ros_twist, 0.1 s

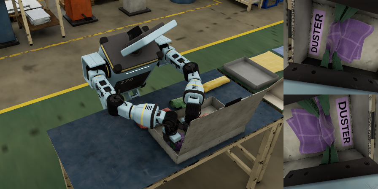R 664 -67 39, 5 11 -99, 100 0 5, 2. L 665 37 43, 5 -9 -99, -100 2 -6, 12. Base. Camera 1553 -793 1272, -68 41 -61, 52 86 -1

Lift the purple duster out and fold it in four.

right_twist: {linear: {x: -0.027, y: -0.001, z: 0.068}, angular: {x: 0.00, y: 0.00, z: 0.00}}
right_gripper: {position: 0.000}
left_twist: {linear: {x: -0.032, y: 0.004, z: 0.070}, angular: {x: 0.00, y: 0.00, z: 0.00}}
left_gripper: {position: 0.007}
cmd_vel: {linear: {x: 0.000, y: 0.000}, angular: {z: 0.00}}
